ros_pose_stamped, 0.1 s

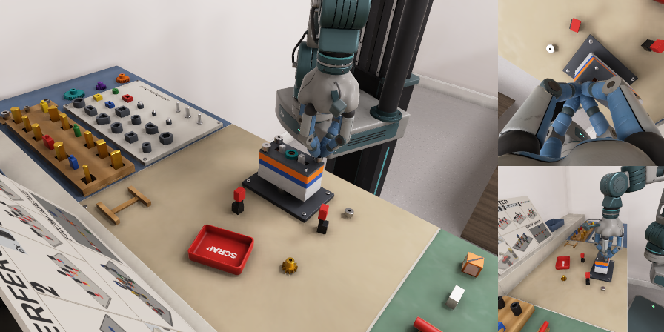R 329 361 131, -1 0 -100, 25 -97 0, 1, tips 0 -10 157, 12 0 157, 0 10 157, -12 0 157. Base. Camera 740 841 537, -38 -71 -60, -89 45 3
pose: {position: {x: 0.3289, y: 0.3613, z: 0.1312}, orientation: {x: -0.992, y: -0.127, z: 0.003, w: 0.000}}
gripper: {position: 0.0012}
thumb: {thumb_x: 0.0000, thumb_y: -0.0097, thumb_z: 0.1574}
index: {index_x: 0.0125, index_y: 0.0000, index_z: 0.1570}
middle: {middle_x: 0.0000, middle_y: 0.0105, middle_z: 0.1568}
ring: {ring_x: -0.0123, ring_y: 0.0000, ring_z: 0.1574}
base: {forward: 0.0000, left: 0.0000, turn_left: 0.000}

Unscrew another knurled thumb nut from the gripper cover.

pose: {position: {x: 0.3285, y: 0.3618, z: 0.1308}, orientation: {x: -0.992, y: 0.129, z: 0.000, w: -0.001}}
gripper: {position: 0.0000}
thumb: {thumb_x: 0.0000, thumb_y: -0.0062, thumb_z: 0.1561}
index: {index_x: 0.0072, index_y: 0.0000, index_z: 0.1552}
middle: {middle_x: 0.0000, middle_y: 0.0066, middle_z: 0.1548}
ring: {ring_x: -0.0072, ring_y: 0.0000, ring_z: 0.1553}
base: {forward: 0.0002, left: 0.0000, turn_left: 0.000}
